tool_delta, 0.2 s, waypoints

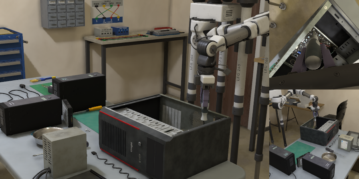R 289 499 1535, 0 100 0, 6 0 -100, 31. Base. Camera 731, 0 28 96, 100 -1 0

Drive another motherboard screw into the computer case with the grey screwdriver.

R501497504500500560491 B500500500
